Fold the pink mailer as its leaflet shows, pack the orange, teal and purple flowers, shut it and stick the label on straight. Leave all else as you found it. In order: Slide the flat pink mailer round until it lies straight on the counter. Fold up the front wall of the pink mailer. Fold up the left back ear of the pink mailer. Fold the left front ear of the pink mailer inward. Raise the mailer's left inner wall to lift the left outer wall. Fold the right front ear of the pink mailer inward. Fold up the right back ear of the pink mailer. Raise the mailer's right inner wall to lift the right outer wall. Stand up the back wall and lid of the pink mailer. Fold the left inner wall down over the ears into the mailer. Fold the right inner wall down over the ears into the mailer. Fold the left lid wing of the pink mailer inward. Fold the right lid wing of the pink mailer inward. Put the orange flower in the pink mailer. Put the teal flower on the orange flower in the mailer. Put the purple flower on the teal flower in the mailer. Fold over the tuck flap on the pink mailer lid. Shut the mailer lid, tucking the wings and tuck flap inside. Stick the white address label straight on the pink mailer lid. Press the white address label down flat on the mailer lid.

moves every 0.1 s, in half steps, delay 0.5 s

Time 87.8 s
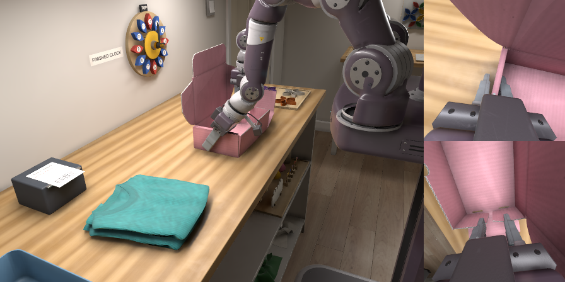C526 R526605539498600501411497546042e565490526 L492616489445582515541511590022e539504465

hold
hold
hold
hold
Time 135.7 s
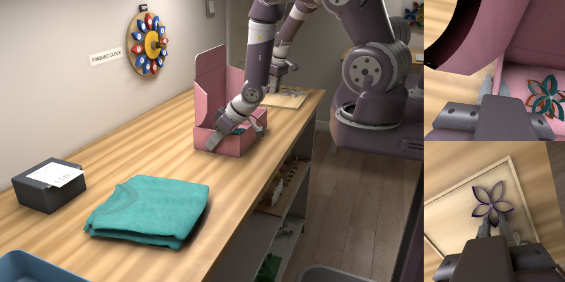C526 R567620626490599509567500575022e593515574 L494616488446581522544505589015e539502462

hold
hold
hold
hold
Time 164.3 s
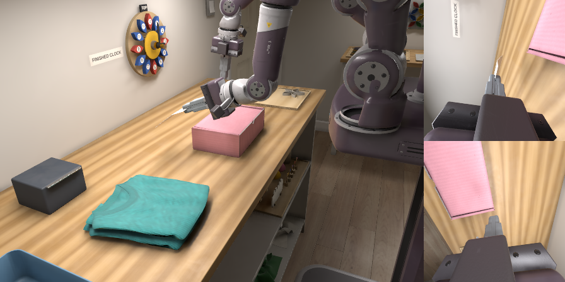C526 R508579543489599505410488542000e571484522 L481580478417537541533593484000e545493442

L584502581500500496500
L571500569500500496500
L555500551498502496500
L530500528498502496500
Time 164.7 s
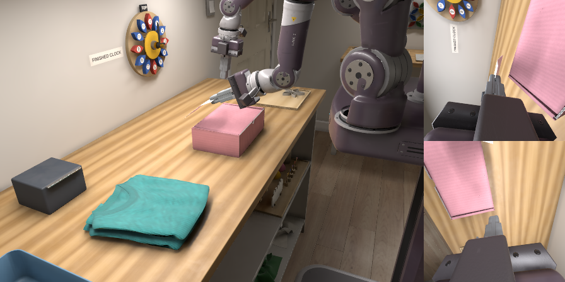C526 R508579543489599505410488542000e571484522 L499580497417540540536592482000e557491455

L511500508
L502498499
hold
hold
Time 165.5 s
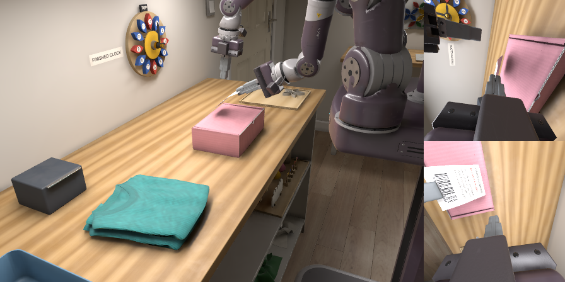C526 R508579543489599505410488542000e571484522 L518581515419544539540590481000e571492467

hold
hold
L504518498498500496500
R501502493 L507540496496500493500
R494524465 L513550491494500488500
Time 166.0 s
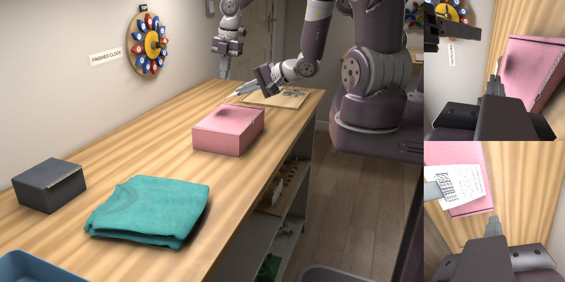C526 R508579543489599505410488542000e571484522 L518581515419544539540590481000e571492467

R485546436 L521548487491500482500
R483556421 L521542487491500482500
R483556426 L515534490495500487500
R489558443500502500500 L511526495498500492500
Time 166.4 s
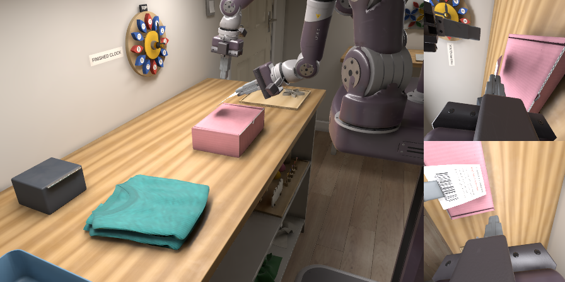C526 R508579543489599505410488542000e571484522 L518583515420545539541589480000e570493468

R494558461 L507516496
R499550476 L504506498
R500540487
R501528493
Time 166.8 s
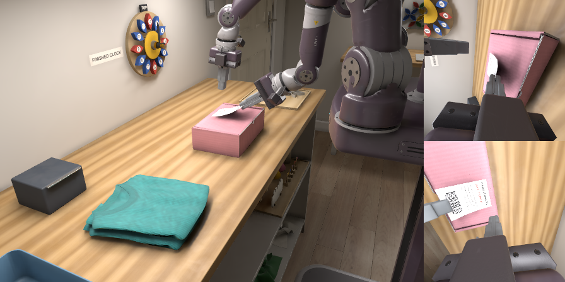C526 R505587532489599506410488542000e566488517 L521594513425556536550583475000e570496471

R501518497
R502512499
L502500499
hold
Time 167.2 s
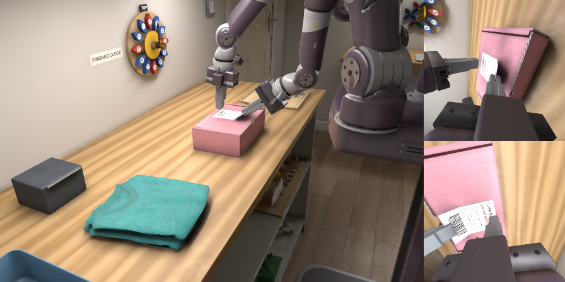C526 R503600523490599506410488543000e560494513 L522598512427559535553581475000e570498472

hold
R502508499 L502496499498500501522
R502506499 L502492499
hold
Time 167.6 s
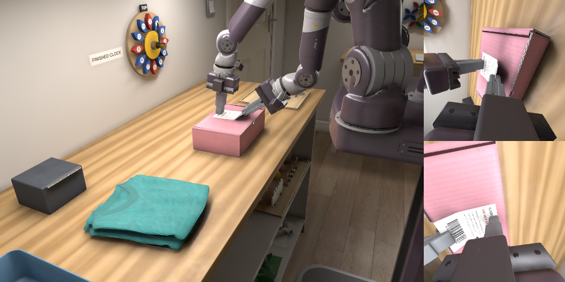C526 R503603522489599506411487543000e558496513 L522598512427559535553581475000e570498472

R502502499
R504490498
R509476495 L502498499499500498500
R532476484 L511498495496500493500
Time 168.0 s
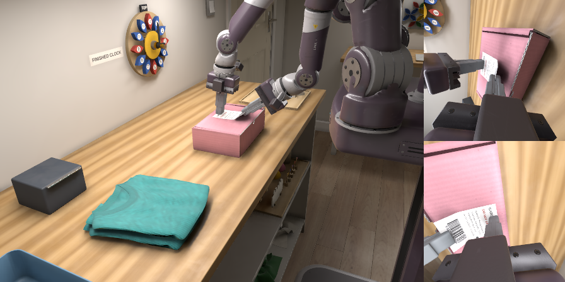C526 R503603522489599506410488543000e558496513 L522597513427558535553581475014e570498472

R554488473 L522496486494500488500
R543510478 L527494478493500481500
R521528489 L520490470492500479500
R505522497 L502480452493500486500
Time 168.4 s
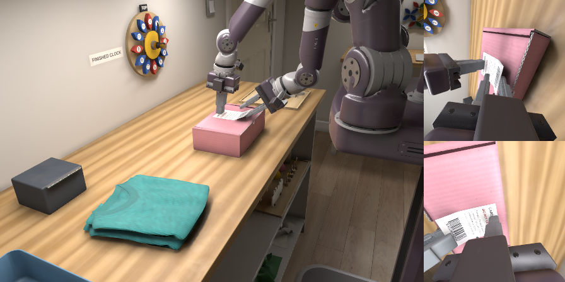C526 R504602522489599506410488543000e559495513 L522597513427559535553581474022e570498472

R499504498 L486470437
R502488499 L478466430498500496500
R509474495 L474466430498500496514
R532476484 L471468429
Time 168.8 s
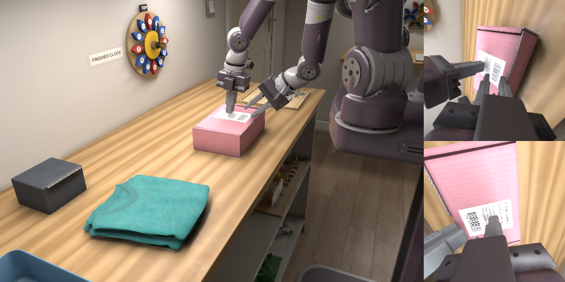C526 R512602518489599506411487543000e563490511 L527596509434568532561574471022e571493469

R554490473e516484492 L469470430497498499529e489470447
R543512478e513486491 L469470430497498499500e485468454
R520528490e491512500 L466470432499498498529e489470452
R506522499e489514501 L463472431e494474449
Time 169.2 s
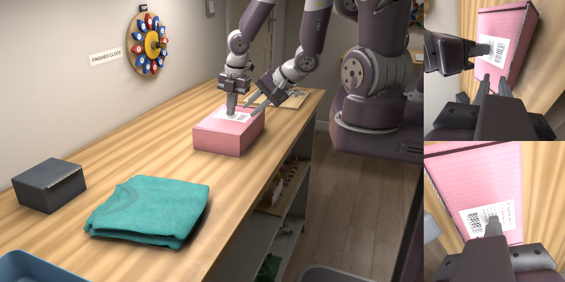C526 R512602518489599506410488543000e562491511 L523590496438572531565569469025e569485458

R500504500e498502501 L468474436497500499500e501478453
R500480500e512488501 L482484460
R504454503e525474501 L493492486
R511424512
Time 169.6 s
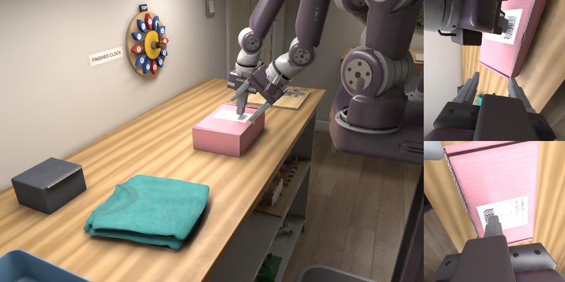C526 R520602513489599506411487543000e567486508 L517583481439573530566568468080e566478445

R519406529498500501527 L502498499500498500500
R540424556
R559452585500500500540
R567472601501500497533
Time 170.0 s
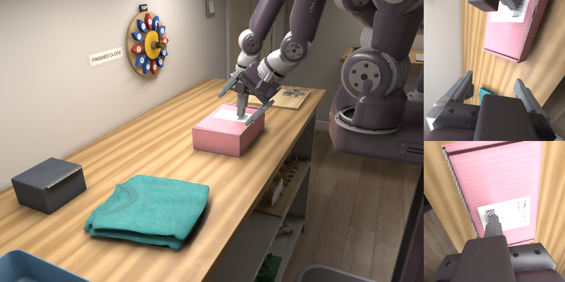C526 R520600513489599506411488543000e566487508 L511579471440574530567567467094e566473435

R568478603501502497540
R568480604502502499534
R565480597
R541486560
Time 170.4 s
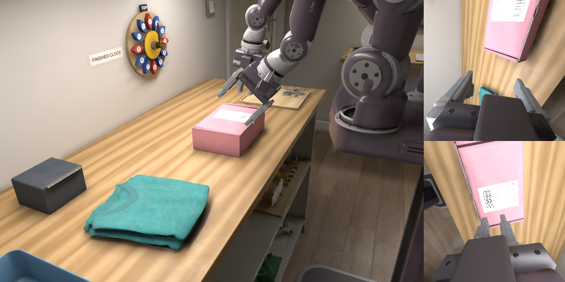C526 R526584522488599505411487543041e579477511 L511579470440574529567567468094e566473435

hold
hold
R502500499
L502500499
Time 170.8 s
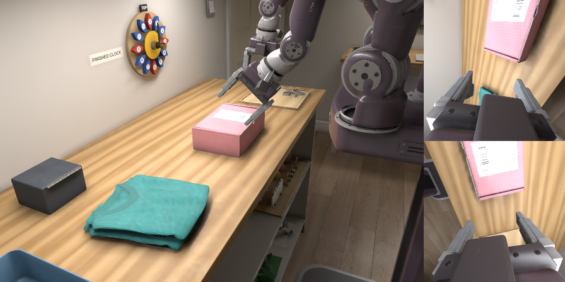C526 R540580544488599504411488543094e589472520 L511579471440574529567567468094e566473435

R503498501
hold
hold
hold
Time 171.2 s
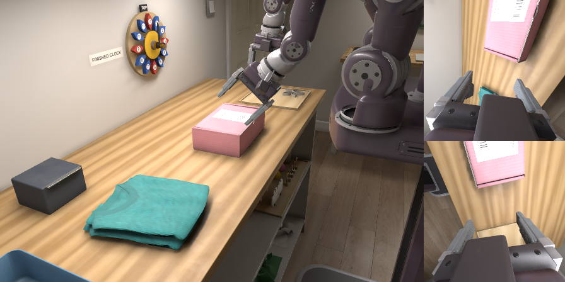C526 R543578549489599505411488543094e593471523 L511579470440574529567567468094e566473435

hold
hold
hold
hold
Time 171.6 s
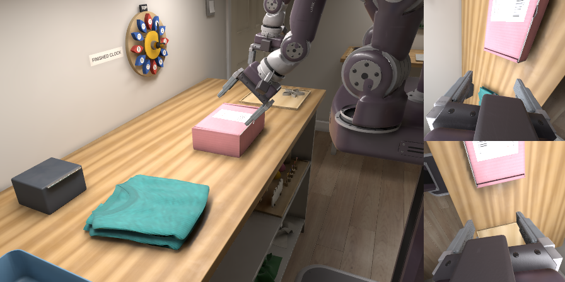C526 R544578550489599505411488543094e593471523 L511579471440574529567567468094e566473435

hold
hold
hold
hold
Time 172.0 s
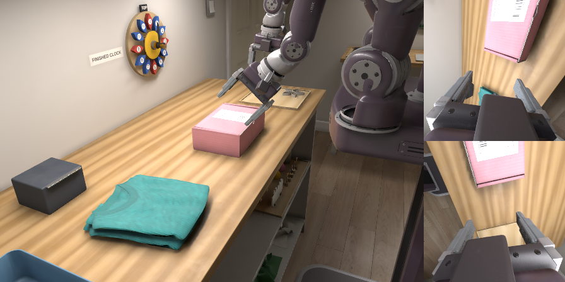C526 R544578550489599505411488543094e593471523 L511579471440574529567567468094e566473435

hold
hold
hold
hold
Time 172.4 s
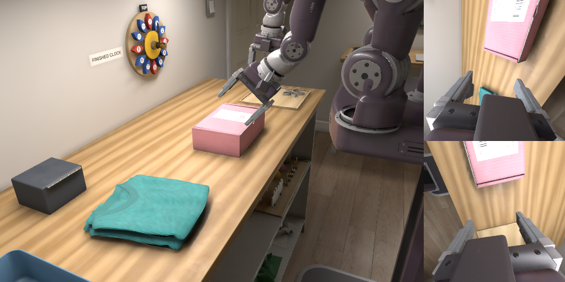C526 R544578550489599505411488543094e593471523 L511579471440574529567567468094e566473435

done
